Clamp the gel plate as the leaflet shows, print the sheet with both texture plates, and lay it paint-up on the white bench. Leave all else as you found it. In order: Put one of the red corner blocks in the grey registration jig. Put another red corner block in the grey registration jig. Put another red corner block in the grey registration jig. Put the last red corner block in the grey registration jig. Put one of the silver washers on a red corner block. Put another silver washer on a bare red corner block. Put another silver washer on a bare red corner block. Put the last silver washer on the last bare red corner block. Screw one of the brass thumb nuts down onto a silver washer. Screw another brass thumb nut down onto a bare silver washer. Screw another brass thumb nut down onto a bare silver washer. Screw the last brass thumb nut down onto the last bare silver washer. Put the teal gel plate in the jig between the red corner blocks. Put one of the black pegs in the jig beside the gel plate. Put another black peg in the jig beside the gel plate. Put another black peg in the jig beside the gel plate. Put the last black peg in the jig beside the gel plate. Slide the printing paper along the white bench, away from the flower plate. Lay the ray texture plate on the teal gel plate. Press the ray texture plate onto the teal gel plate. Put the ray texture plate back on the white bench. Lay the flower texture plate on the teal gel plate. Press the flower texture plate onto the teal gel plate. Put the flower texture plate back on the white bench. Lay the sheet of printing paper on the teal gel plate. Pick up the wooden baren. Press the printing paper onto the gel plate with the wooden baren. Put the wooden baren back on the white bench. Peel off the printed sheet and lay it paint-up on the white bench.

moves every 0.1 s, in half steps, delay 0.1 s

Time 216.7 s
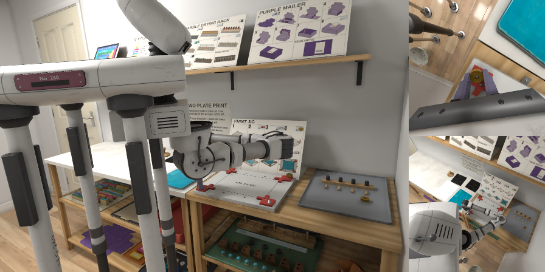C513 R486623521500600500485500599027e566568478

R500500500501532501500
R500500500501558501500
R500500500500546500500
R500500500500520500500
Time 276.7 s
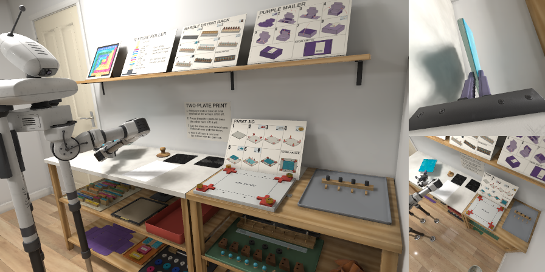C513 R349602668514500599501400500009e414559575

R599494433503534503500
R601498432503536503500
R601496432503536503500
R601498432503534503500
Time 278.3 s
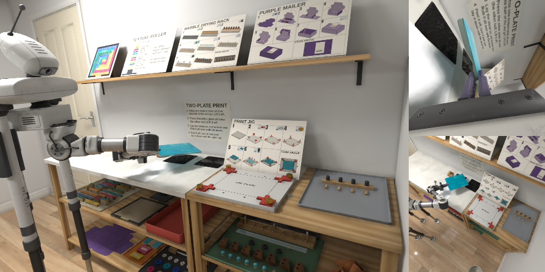C513 R433602607593510536511401498009e433568517

R592496426499536499500
R592496426500536497500
R592498426500534500500
R592498426500534500500
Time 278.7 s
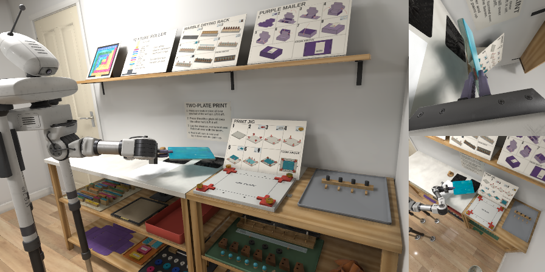C513 R456602589599513508514401496009e431570505

R589498426499534499500
R589498426497534497500
R589498426499534499500
R588496427499536499500
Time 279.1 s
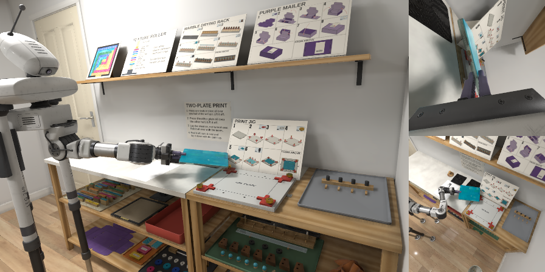C513 R473602575598515485514401494009e430572497

R587496426497536500500
R588496427497534500500
R586498428497532500500
R582502430497532500500
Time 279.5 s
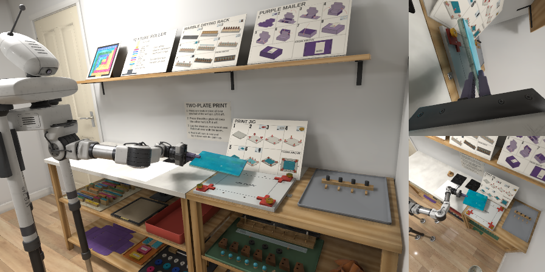C513 R492602559590518460515402490009e429574495

R576504435499528501500
R563510451501516504500e515410527
R549514467503504506500
R526500481501500501500
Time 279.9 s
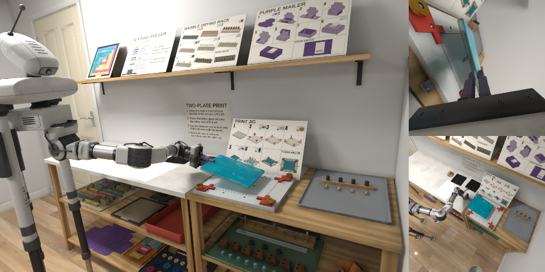C513 R509604546581523446518403486009e430563498

hold
hold
R500496503496500496500
hold
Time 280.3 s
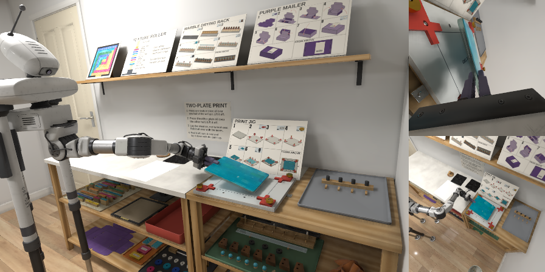C513 R509606545580525446520403485009e430563497

R500496500496500496500
hold
R499496501496500496500
hold
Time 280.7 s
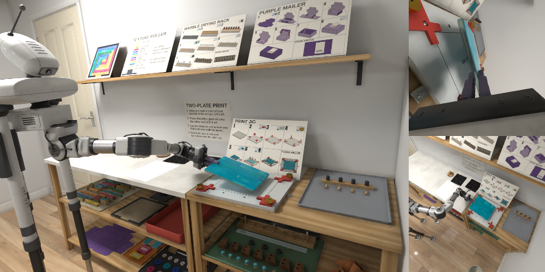C513 R510605545581523446519403487009e430563498

hold
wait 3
R499494501
hold
hold
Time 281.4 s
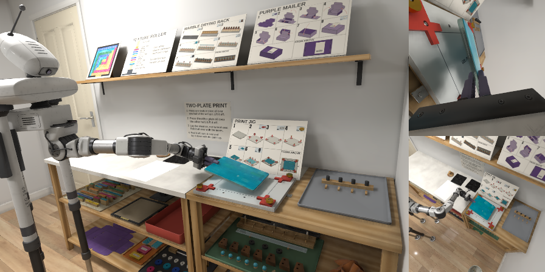C513 R509605546581523445519403487009e430563498

hold
R509506495
R517512489
R522512485
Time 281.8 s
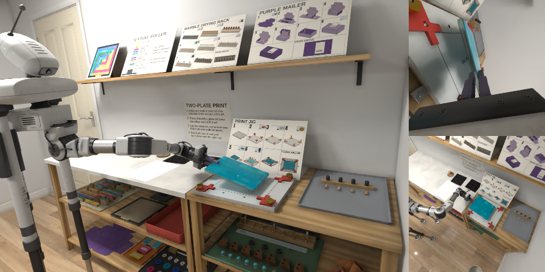C513 R511606545581523446519403487009e430564498

R523506486
R524502485
R523500484499500499500
R524498482
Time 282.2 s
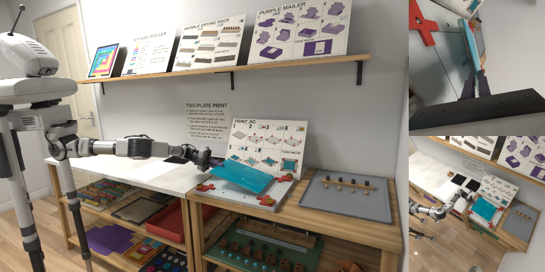C513 R516608541581524446520403487009e430565497

R523498484
R513498490
hold
hold
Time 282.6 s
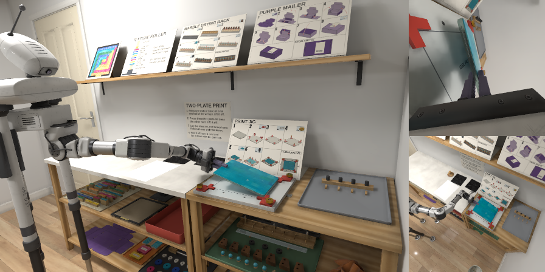C513 R519608540580524446520403487009e430566497

R501498499500500500540
R501498499500500500540
R500500497500500497540
R500502497500500497540
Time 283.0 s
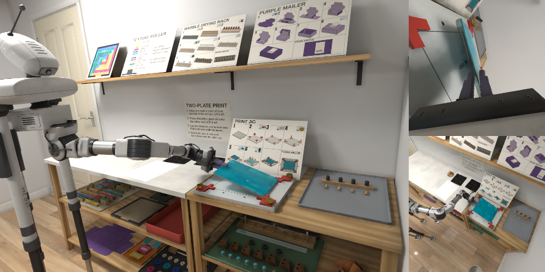C513 R519608539580524446520403486034e430565496

R500500497499500499531
hold
R500500500
hold
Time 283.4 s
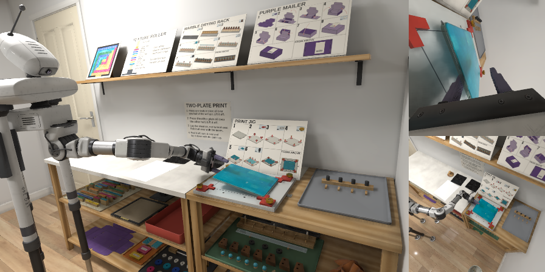C513 R519608539581524446520403487059e430566496

R501504499506500506500
R506510497514500520500e499490490
R507514496519500529500
R507512496522500532500
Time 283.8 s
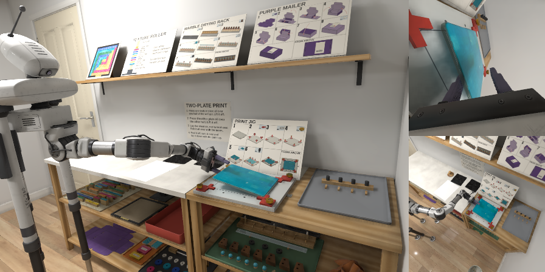C513 R520611539576541449534409477059e429565495

R506514494522500532500
R506516494522500532500
R506518494522500532500
R503520494522500532500
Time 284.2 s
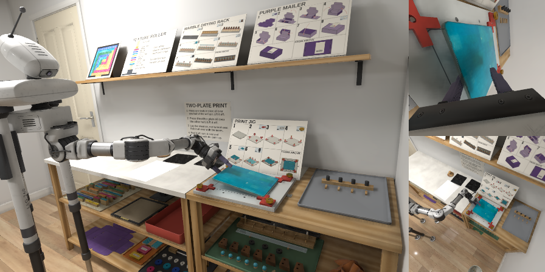C513 R521614539563565458554424463059e429566492

R503522494522500532500
R502522496522500532500
R499518499521502530500e503500509
R496516501519500529500e505502514
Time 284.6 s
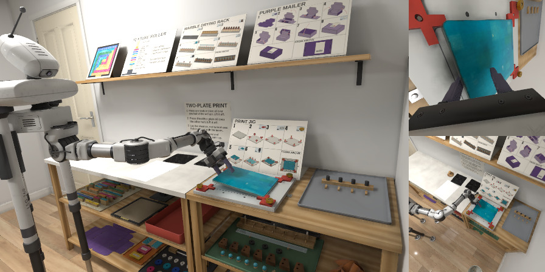C513 R521618538548582468568443454059e429567493

R493510504519500529500e504502513
R490510507521500530500
R494506506516500523500
R500500500
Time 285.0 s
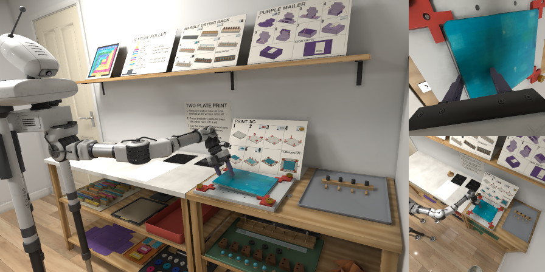C513 R519620540530593480577464448059e430568496

R499500499
R494500503
R490492507499500499500
R487478510496500496500
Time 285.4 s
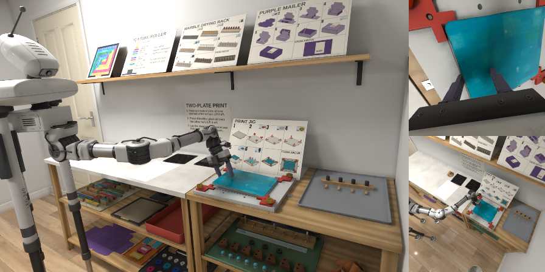C513 R518620540529594481577465447059e430568495

R484452510493500490500
R484426510489500483500
R490430507489500483500
R496462504
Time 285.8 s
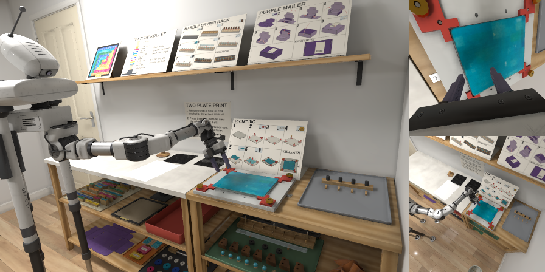C513 R515607542539588474573453450058e429563493

hold
hold
hold
hold
hold
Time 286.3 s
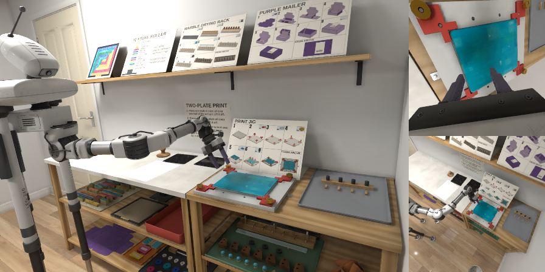C513 R515606542539588474573453451058e429562493

hold
hold
hold
R500502500
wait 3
B501499500
B505497501
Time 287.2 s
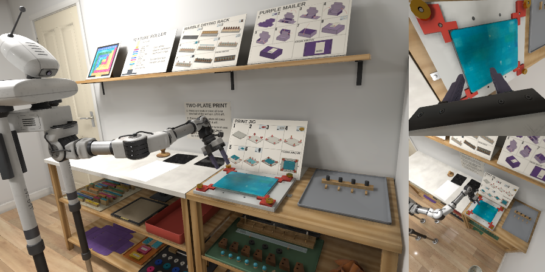C513 R515607542539588474573453451058e429562493

B512493501
B520488502
B526483502
B531479503
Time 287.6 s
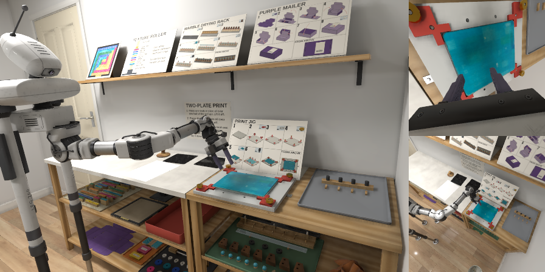C513 R524607537540588474573453451058e436562488

B537476503
B542474504
B547471505
B551468505
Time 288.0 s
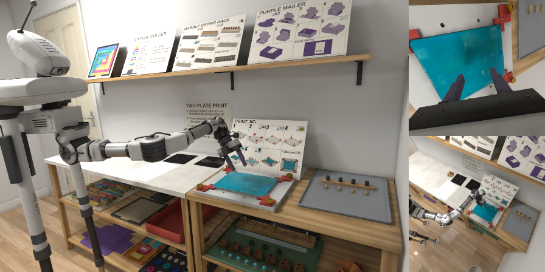C513 R539607529540588475574453452058e453562478

B554465505
B557464505
B559463506
B561462506
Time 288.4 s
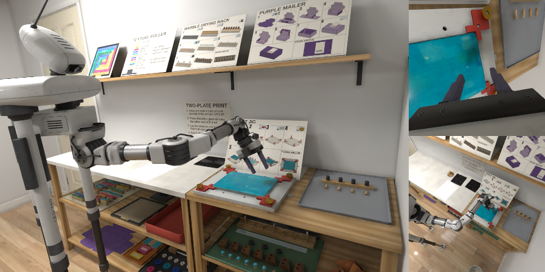C513 R562607516540588475574453453058e477562464

B562461506
B562461505
B560461505
B559462505
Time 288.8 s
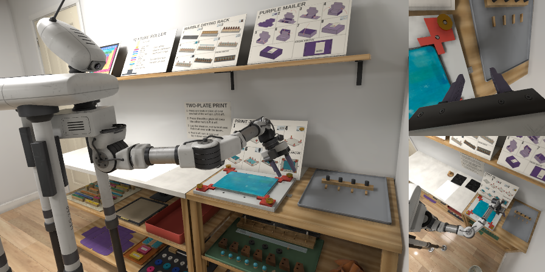C513 R587607502541588476575453454058e503562448

B557464506
B554466505
B551468505
B547470504
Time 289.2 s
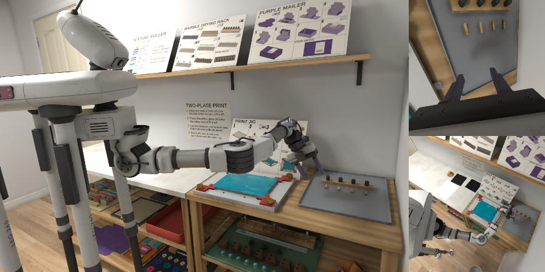C513 R612607489541588477576453455058e527562435

B542473504
B537477504
B531480503
B525484502
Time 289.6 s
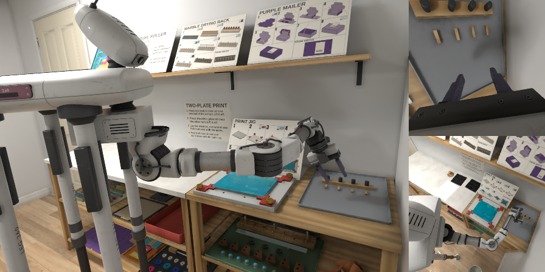C513 R626607483541588477577453456058e544562427

B519488502
B513492501
B506496501
B502499500
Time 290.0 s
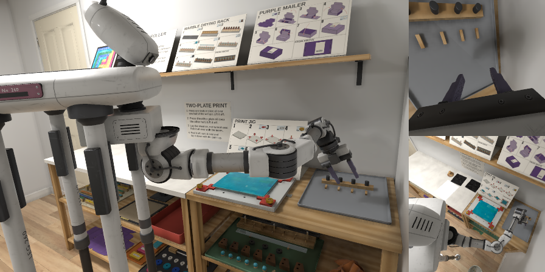C513 R632607480541588477577453456058e550562424

R499498501 B501499500
hold
B503498500
B504498500
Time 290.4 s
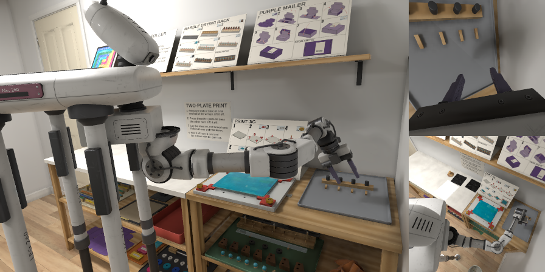C513 R632607479541588477577453456058e550562423

B505497501
B505497501
B505496501
B506496500
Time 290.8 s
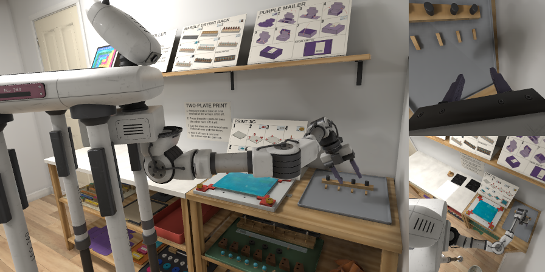C513 R634607479541588477577453457058e552562422

B507496500
B507496501
B507495501
B508495501
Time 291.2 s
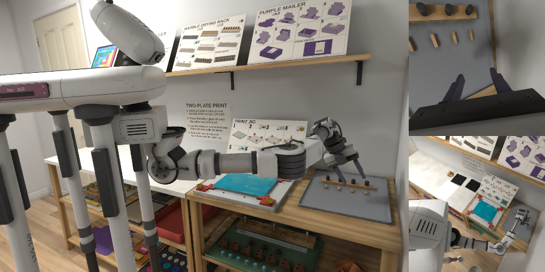C513 R637607477541588477577453457058e555562421

B509494501
B509494501
B509494501
B509494500
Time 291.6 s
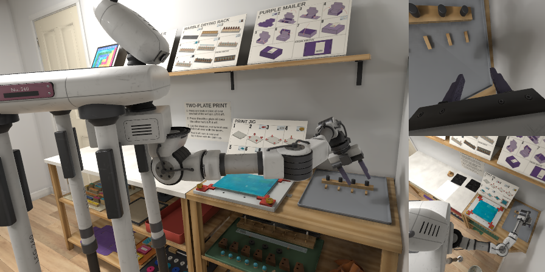C513 R641607475542588477577453457058e559562419

B509494501
B509494501
B509495501
B509495500
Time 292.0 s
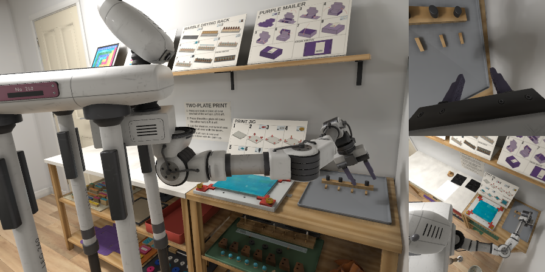C513 R645607473542588477577453457058e563562417

B509494501
B509494501
B508495501
B508495501
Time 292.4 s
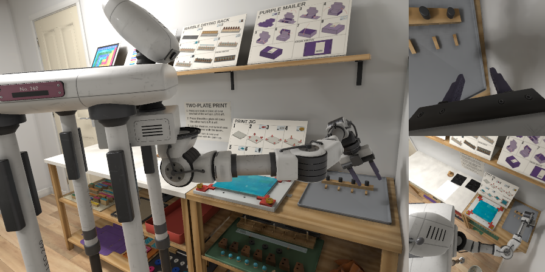C513 R648607472542588478577453457058e567562415

B507495501
B507495500
B506496500
B506497501
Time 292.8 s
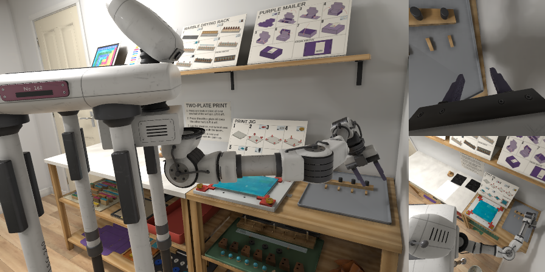C513 R652607470542588478577453457058e570562413

B505497501
B505497500
B504498500
B503498500
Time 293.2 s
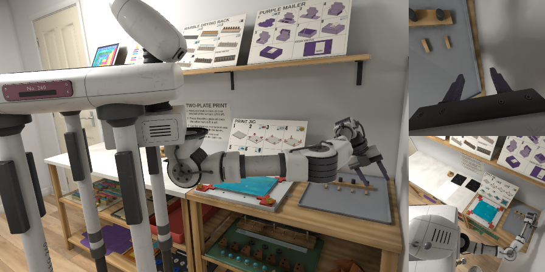C513 R654607469542588478577453458058e572562412

hold
hold
hold
hold
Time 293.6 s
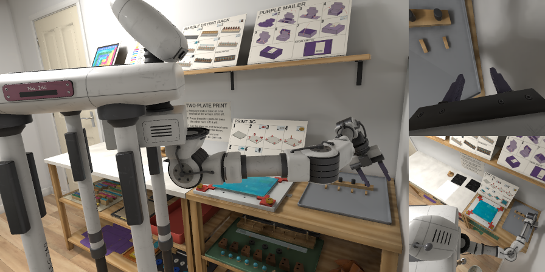C513 R654607469542588478577453458058e572562412

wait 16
R500500500500500500472
hold
hold
hold
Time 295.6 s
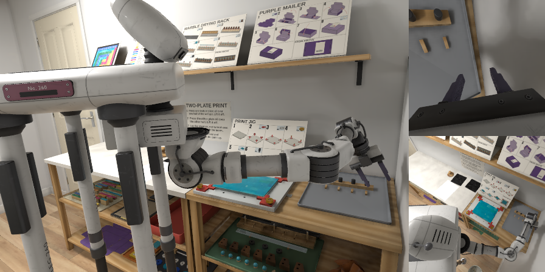C513 R654607469542588478577453458046e572562412

hold
hold
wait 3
R498502510501500501500
R496504531506502506500
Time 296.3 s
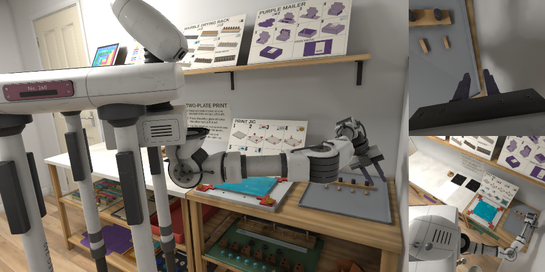C513 R653607470541589478578454457030e573562412

R492506561510504510500
R485512589514506517500
R473518611516506523500
R460522624518506527500
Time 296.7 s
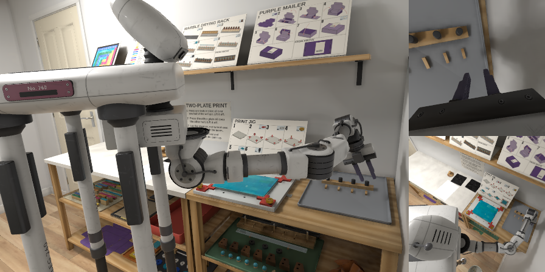C513 R649610491527595487581470450030e574565427

R450524628518504527500e496508603
R442526625516504529500e489506602
R440524610514504529500
R444522589511504523500
